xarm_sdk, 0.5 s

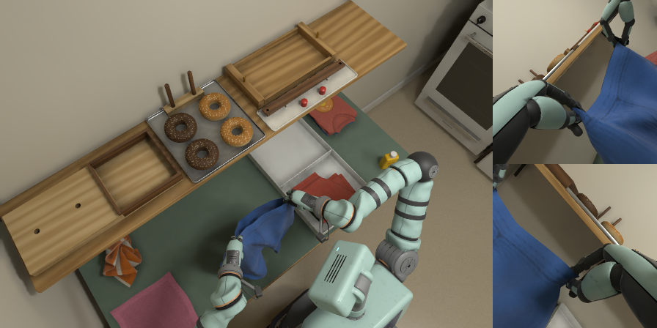R 435 -50 381, 40 11 -91, 88 24 42, 0, tips 13 42 101, 19 48 106, 4 34 99. L 434 155 381, 39 -32 -86, -66 56 -50, 0, tips 11 -47 102, 19 -49 106, 4 -30 100. Base. Camera 187 306 1473, 36 -27 -89, -62 -79 -1
right.set_servo_cartesian([435.1, -49.7, 381.3, 155.2, -0.1, 105.2])
right.set_gripper_position(0)
right.move_thumb(12.6, 42.3, 100.6)
right.move_index(19.3, 48.5, 106.4)
right.move_middle(3.9, 33.9, 99.4)
left.set_servo_cartesian([433.6, 154.9, 381.5, -149.8, 0.7, -129.9])
left.set_gripper_position(0)
left.move_thumb(10.6, -47.1, 101.6)
left.move_index(19.4, -49.3, 105.6)
left.move_middle(4.4, -29.8, 100.2)
base.move(0.0, 0.0, 0.0)

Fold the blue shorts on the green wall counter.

right.set_servo_cartesian([435.0, -49.8, 381.5, 155.2, -0.1, 105.2])
right.move_thumb(17.7, 66.6, 84.4)
right.move_index(15.1, 20.5, 91.1)
right.move_middle(4.2, 33.2, 99.1)
left.set_servo_cartesian([433.4, 154.9, 381.7, -149.8, 0.7, -129.9])
left.move_thumb(17.8, -75.2, 82.0)
left.move_index(15.9, -24.3, 92.5)
left.move_middle(4.7, -26.6, 98.1)
base.move(0.2, 0.0, 0.0)
